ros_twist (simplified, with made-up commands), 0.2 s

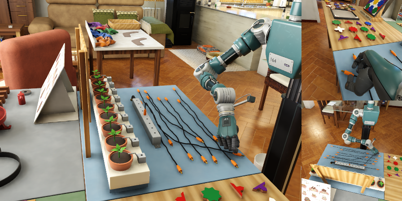R 371 168 822, -30 27 -92, 67 75 0, 10, tips 18 30 106, 18 65 108, 6 43 74, -10 40 66, -21 39 60. Base. Camera 998 841 1414, -32 -85 -42, -94 33 5

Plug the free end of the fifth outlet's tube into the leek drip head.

twist: {linear: {x: 0.000, y: 0.012, z: -0.051}, angular: {x: 0.00, y: 0.00, z: 0.00}}
gripper: {position: 0.010}
thumb: {thumb_x: 0.000, thumb_y: 0.000, thumb_z: 0.000}
index: {index_x: 0.000, index_y: 0.000, index_z: 0.000}
middle: {middle_x: 0.000, middle_y: 0.000, middle_z: 0.000}
ring: {ring_x: 0.000, ring_y: 0.000, ring_z: 0.000}
little: {little_x: 0.000, little_y: 0.000, little_z: 0.000}
cmd_vel: {linear: {x: 0.000, y: 0.000}, angular: {z: 0.00}}
